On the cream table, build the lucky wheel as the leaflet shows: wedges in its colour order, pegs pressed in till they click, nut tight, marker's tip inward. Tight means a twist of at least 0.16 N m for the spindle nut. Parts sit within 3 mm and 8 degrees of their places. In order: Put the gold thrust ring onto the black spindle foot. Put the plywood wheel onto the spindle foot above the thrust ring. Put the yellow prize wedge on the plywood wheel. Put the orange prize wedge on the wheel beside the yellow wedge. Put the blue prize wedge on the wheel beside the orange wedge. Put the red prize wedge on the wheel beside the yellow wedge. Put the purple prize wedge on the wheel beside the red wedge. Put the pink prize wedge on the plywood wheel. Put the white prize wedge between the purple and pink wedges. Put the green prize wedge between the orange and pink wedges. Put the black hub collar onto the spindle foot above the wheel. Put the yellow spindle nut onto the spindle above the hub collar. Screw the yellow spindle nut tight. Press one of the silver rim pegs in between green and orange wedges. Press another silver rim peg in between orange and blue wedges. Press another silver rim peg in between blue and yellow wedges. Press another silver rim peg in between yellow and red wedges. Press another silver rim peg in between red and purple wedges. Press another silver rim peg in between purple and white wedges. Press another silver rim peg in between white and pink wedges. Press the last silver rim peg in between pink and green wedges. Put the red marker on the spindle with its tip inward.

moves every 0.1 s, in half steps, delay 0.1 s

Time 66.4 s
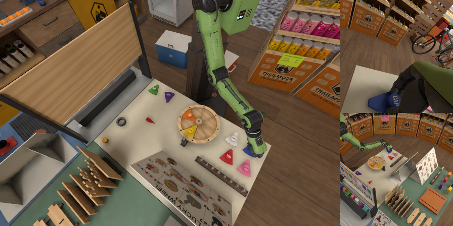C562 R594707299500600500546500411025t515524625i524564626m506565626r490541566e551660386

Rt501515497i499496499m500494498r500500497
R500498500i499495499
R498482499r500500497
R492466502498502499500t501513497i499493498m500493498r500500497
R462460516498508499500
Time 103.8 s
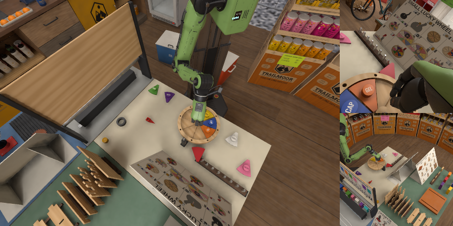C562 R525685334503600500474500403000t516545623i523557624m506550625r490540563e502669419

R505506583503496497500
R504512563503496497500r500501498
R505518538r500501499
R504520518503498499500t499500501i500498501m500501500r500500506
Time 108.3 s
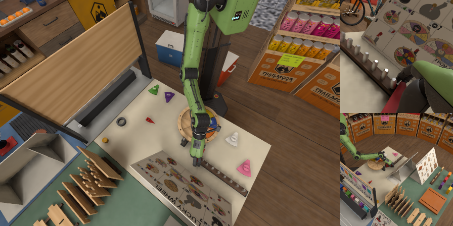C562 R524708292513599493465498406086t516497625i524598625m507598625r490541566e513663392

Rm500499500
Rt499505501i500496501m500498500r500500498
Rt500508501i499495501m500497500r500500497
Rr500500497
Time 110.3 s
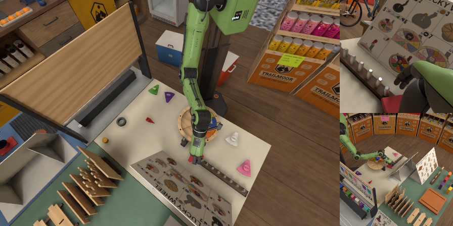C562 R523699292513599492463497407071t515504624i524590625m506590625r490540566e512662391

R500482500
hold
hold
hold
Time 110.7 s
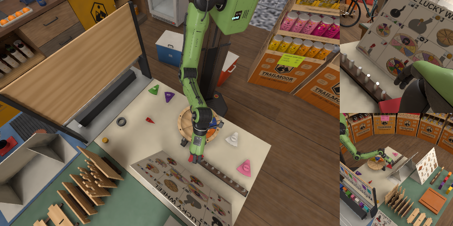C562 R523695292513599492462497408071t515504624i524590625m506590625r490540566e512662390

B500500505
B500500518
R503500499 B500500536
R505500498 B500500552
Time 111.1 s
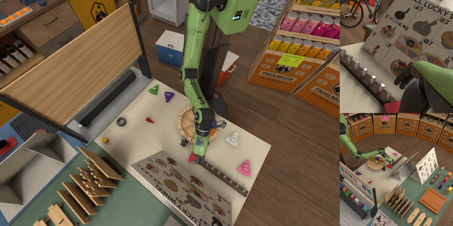C562 R529695291513599492465497406071t515504624i524590625m506590625r490540566e513662389

B500500561
B500500562
B500500557
B500500545
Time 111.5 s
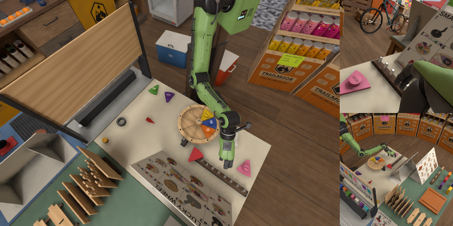C562 R560695287515599495482497402071t515504624i524590625m506590625r490540566e526662382

B500500529
R499500502
R497500500
hold
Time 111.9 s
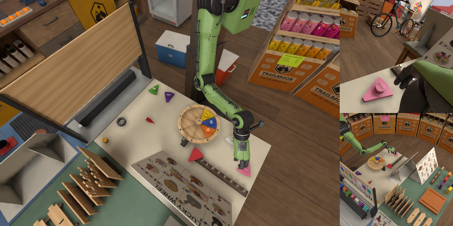C562 R571695287515599496489497401071t515504624i524590625m506590625r490540566e533662378

hold
R502500501
hold
hold
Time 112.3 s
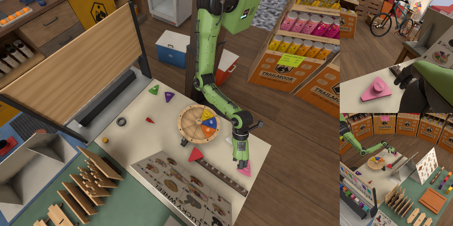C562 R571695287515599496489497401071t515504624i524590625m506590625r490540566e532662378

Rt501504500i498501500m498498500
Rt501505500m498496500
Ri498504500m498498501
Rm498496500
Ri499504499m499496499
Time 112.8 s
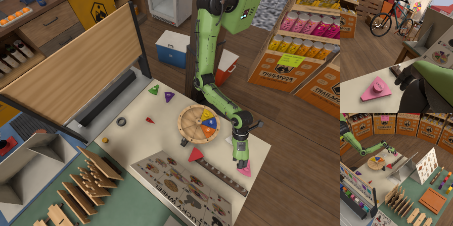C562 R571695287515599496489497401066t515508624i522592625m504587625r490540566e532662378

Ri499503500m500496500
Rm501496500
Rm501496499
Ri500503499m501496499
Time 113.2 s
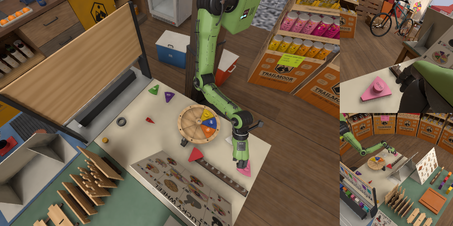C562 R571695287515599496489497401066t515509624i521597625m504583625r490540566e532662379

Rm500496499
Ri500502500m500496499
Rm500496499
R497500500m500496499
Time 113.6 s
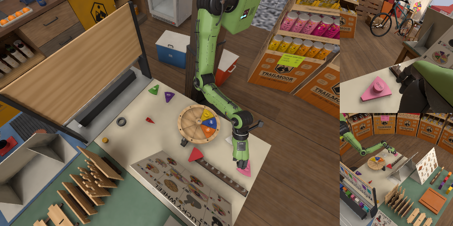C562 R571695287515599496489497401065t515509624i521600624m504577624r490540566e532662378

R483500502502504501500i500502500m500496499
R465500504503510502500m500496499
R438500506505520504500i500503500m500496499
R414502509506526505500i501503499m500496498
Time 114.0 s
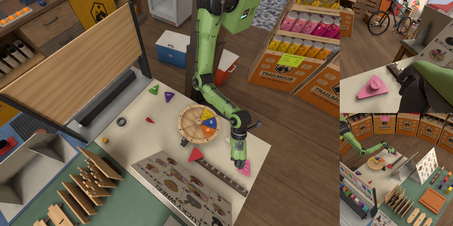C562 R567695287514599496486498401063t516509624i521602625m504572623r490540566e530662379

R407502508508532506500i501504499m500496499
R407500508508534506500i500504499m500496499
R412500507506534505500i500502499m500496498
R420502508506534505500i500502499m500496498
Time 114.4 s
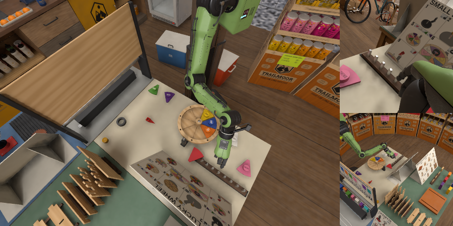C562 R548696290510600499464502407063t516509624i522607624m504567621r490540566e519660379

R424500508508536503500i500502499m500496498
R428500506508536503500i500499500m500496498
R435502507508534503500i500499500m500496498
R442502504508534503500m500496498
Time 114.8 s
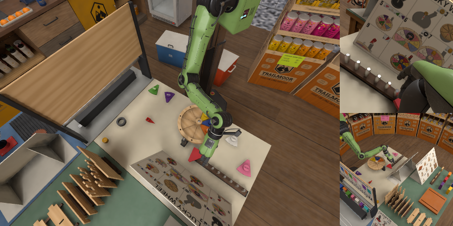C562 R532696291507600501440505420061t516509624i522608623m505562618r490540566e511657378

R450500503505530504500i500498501m500496498
R462500504503524502500i500498501m500496498
R472500504503518502500m500497498
R483500502502512501500i500501500m500497498
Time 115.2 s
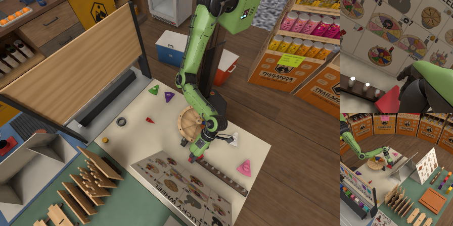C562 R520697293506600504423507437056t516509624i521605624m505556615r490540566e508654375

R492500501m500497498
Rm500497498
Ri500502499m500497497
Rm500497497
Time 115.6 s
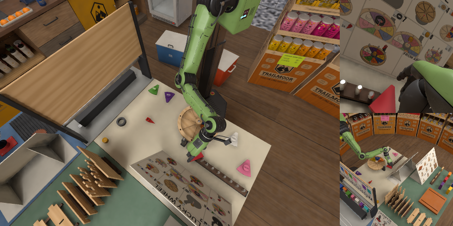C562 R519697293506600504420507440055t516509624i521607624m505553613r490540566e508654375

Rm500497498
R500506500i500499500m500497497
R500514503498500499500m500497498
R500518503m500497498
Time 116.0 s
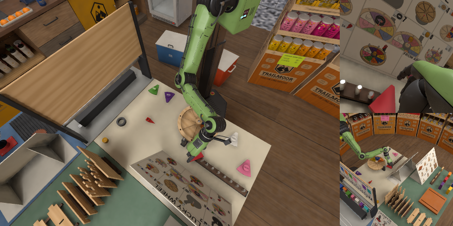C562 R519697293506600504421507440054t516509624i522608623m504549610r490540566e508654375

R499516502498500499500i500498501m501497498
R500508500498500499500m501497498
Rm501497497
Ri500501500
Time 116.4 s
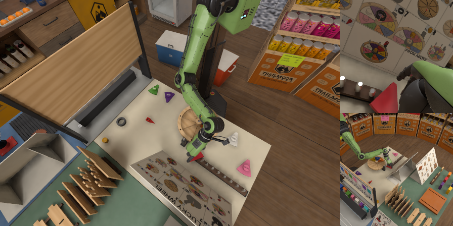C562 R518700293507600503421507440051t516509624i521605624m505545607r490540566e507655376

Rm501497497
Ri500501500m501497497
Ri501504498
Ri501504498m501498497
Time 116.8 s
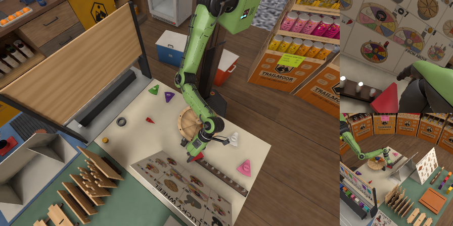C562 R519700293507600503421507440050t516509624i521607624m506542603r490540566e507655376

Ri501504498m501498497
Ri500504498m500498497
Ri500504498m500498497
Ri500504498m500498497
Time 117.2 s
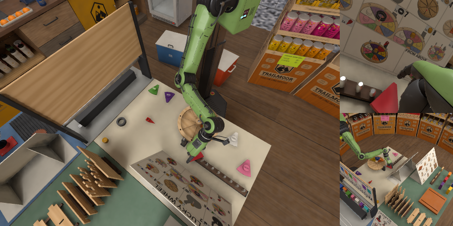C562 R519700293507600503421507440051t516509624i522612621m507539599r490540566e507655376

Ri500504498m500498497
Rm500498497
Ri500502499m500498497
Rm500498497
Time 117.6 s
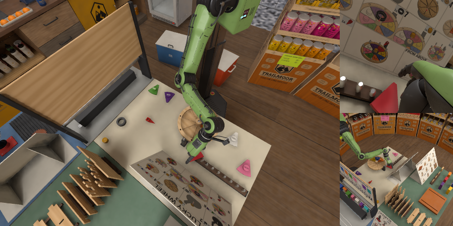C562 R519700293507600503421507440052t516509624i522617619m507537595r490540566e507655376

Rt500501500m500498497
Rm500498497
R500502500m500498497
R502512501498502499500t501501501m500498497
R502522501498502496500m500498497
R500526503498502496500m499498497
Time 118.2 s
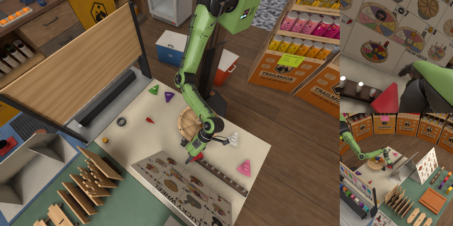C562 R519702293508600502420508440050t516510625i522617618m507533590r490540566e508656377

R500522503t500498500m499498497
R500518500497500498500t499497500m499499497
R500514500497500498500m499499497
Rt500499500m499499497
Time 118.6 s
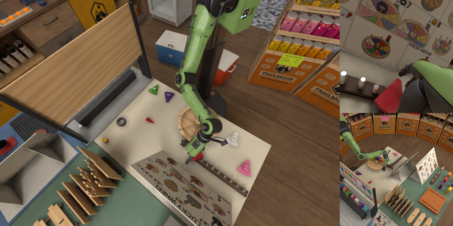C562 R519706293510600501420508440050t516509625i522617618m506531586r490540566e508656378

Rm500499497
Rm500499497
Rm500499497
Rt501509500i499498501m500499497
Ri499496502
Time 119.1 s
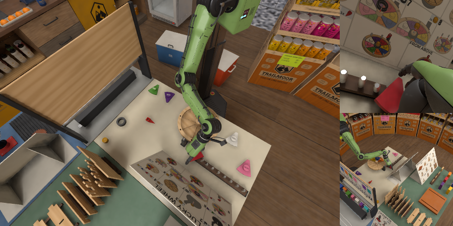C562 R519707293510599500420508441050t516508625i522617618m505529582r490540566e508657378

R500500500t501509500m500500498
Rt500507500i500496502
Rt500506500i500496502m500500499
Rt501507500i500496502m500500499
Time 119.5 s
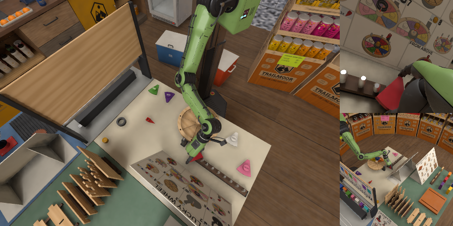C562 R519707293510599500420508441038t517518625i522613620m505529579r490540566e508656378

Rt502509499
Rt502508500
Rm500501499
Rt501508500i500495502
Rt501508499
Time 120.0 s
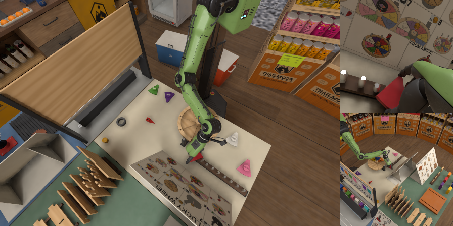C562 R519707293510599500420508441036t518520626i522614620m505529578r490540566e508656378

hold
hold
R500492500500504500500
R499484502500508500500
R500478503500508500500
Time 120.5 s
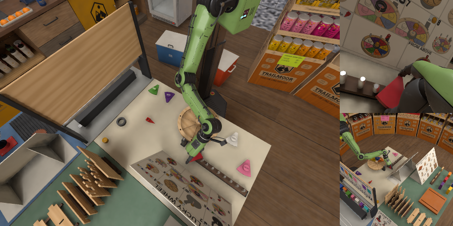C562 R519706293510599500419508442036t518521626i522614620m505530577r490540566e508656378

R502476504500508500500
R500478503500508500500
R500484503500506500500
R502492501500504500500
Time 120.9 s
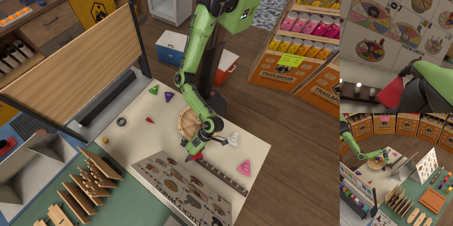C562 R519701294510599499416508447036t518521626i522614620m505530577r490540566e507656377

hold
hold
R500486500500504500500
R499472502500510500500
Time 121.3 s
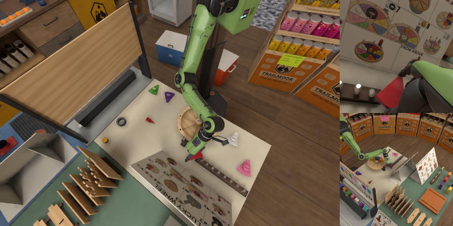C562 R519701294510599499415509448036t518521626i522614620m505530577r490540566e507655377

R494460501500516500500
R487454500500518503500
R477452498507510508500
R470456497512500511500
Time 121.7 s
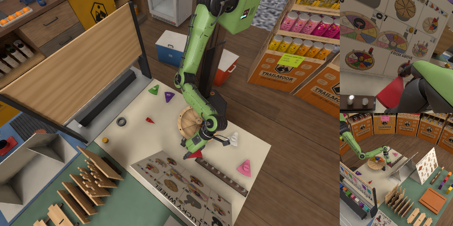C562 R517692294509600499409507458036t518521626i522614620m505530577r490540566e507653374

R467456498513496512500
R466460499512498511500
R473468500508500509500
R482480501
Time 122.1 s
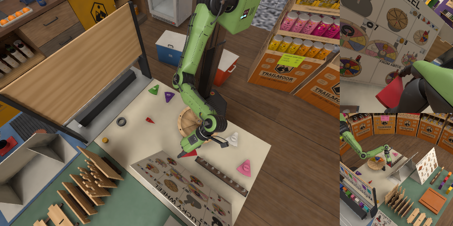C562 R510683294501600508410504457036t518521626i522614620m505530577r490540566e505649370

R492490501503500502500
hold
hold
R500500500
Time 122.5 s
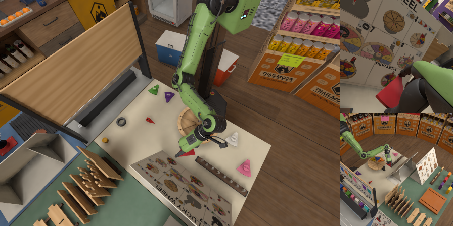C562 R508681294500600510410504457036t518521626i522614620m505530577r490540566e504647368

B500500499
B500500491
B500500475
R497500500 B500500457
B500500444
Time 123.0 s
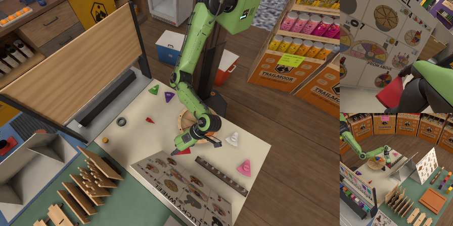C562 R500681297500600510408504462036t518521626i522614620m505530577r490540566e501647370

R496500502 B500500436
B500500434
B500500438
B500500448
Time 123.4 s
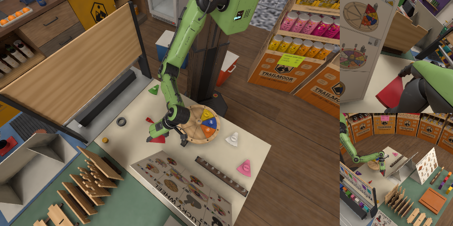C562 R470681312502600510402503480036t518521626i522614620m505530577r490540566e486647383

B500500462
B500500479
R503498499
R504498499
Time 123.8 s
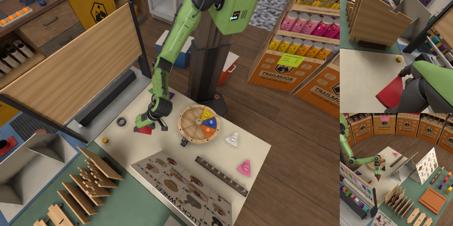C562 R457681322503600509401504490036t518521626i522614620m505530577r490540566e478647393

hold
hold
hold
R500518500500494500500
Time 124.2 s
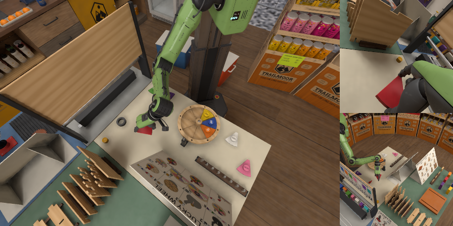C562 R458681322503600509401504490036t518521626i522614620m505530577r490540566e478647393

R503538499500486500500
R503556499500478500500
R503566499500474500500
R502568501498474499500
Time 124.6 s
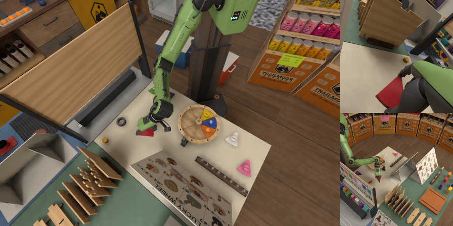C562 R458690321501600510403503478036t518521626i522614620m505530577r490540566e479650396

R502564501498476499500
R503548499498480499500
R503530499498486499500
R500514500
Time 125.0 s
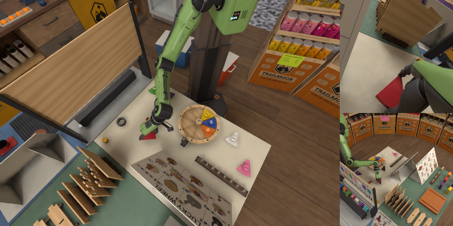C562 R458702321500600509408503462036t518521626i522614620m505530577r490540566e480653401

hold
R500500500500500500500
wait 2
R500506500500498500500
R500512500500494500500
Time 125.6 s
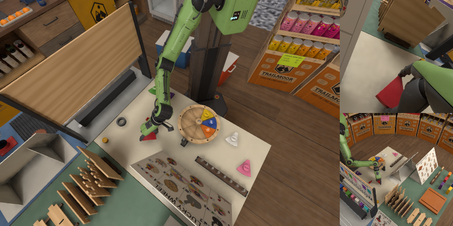C562 R458704321500600509408503460036t518521626i522614620m505530577r490540566e480654402

R502516501500494500500
R502514501500494500500
R500508500
hold
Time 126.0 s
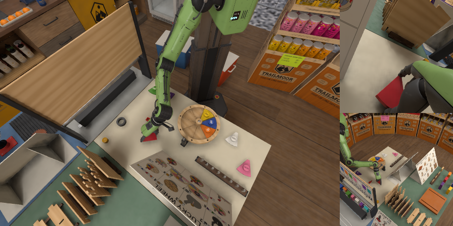C562 R458707321499600509410503456036t518521626i522614620m505530577r490540566e481654403

hold
Rt498495500i501502499m500500499
hold
Rt498496499i502502499
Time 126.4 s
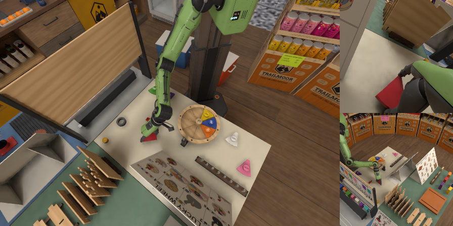C562 R458707321499600509410503456038t517519626i523615620m505530577r490540566e481654403

Rt499496499i501502499m500501499
Rt500495500i500504498
Rt500493500i499504498m500501499
Rt500493500i500504498m500501499
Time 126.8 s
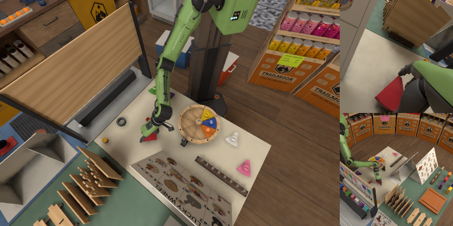C562 R458707321499600509410503456046t516513625i524619618m505531575r490540566e481654403

Ri500504498
Rt499495499i500503498m500500499
Rm500500498
Ri500502499
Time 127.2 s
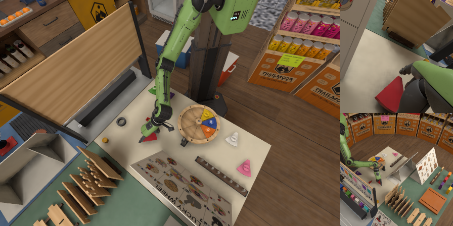C562 R458707321499600509410503456055t516507625i523623616m505531574r490540566e481654403

Ri500502499m500501499
Rm500501499
R500492500t500501500i500502499e500492500
R500478500m500501499e500478500
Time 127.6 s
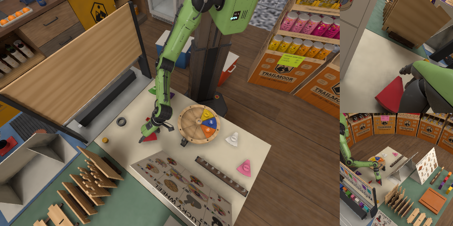C562 R458707321499600509410503456058t515505624i523624615m505532572r490540566e481654403

R502462501e500464500
R502450501i500502499m500501499e498458499
R499448502e498456499
R499452502t500501501m500501499e498456499
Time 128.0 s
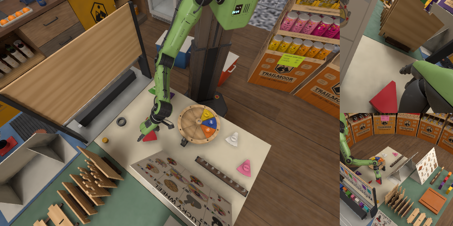C562 R458698321499600509410503456058t515506624i523625614m505533571r490540566e480648403

R500454500m500501499e500456500
R500456500t500500501e500456500
R500454500t500497500m500501499e500456500
R500456500t500496500e500456500
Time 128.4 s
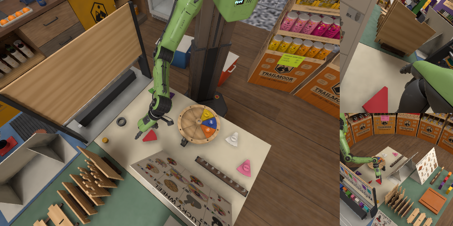C562 R458688321499600509410503456059t515506625i523626614m505534570r490540566e480638403

R500462500m500501499e502458501
R500476500m500501499e502468501
Rt500499500
Rm500501499
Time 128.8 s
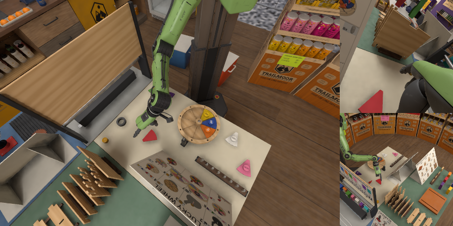C562 R458681321499600509410503456063t515502625i523626614m505536568r490540566e480629403

hold
Rm500501499
Rm500501499
Rt501506500i499498501
Rm500501499
Rt501506500
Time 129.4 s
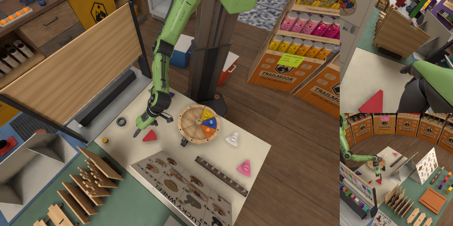C562 R458681321499600509410503456063t515503625i523625614m505537567r490540566e481629403

Ri500498501m500501499
Rm500501499
hold
Ri500498501m500501499
hold
Rm500501499
Ri500498501
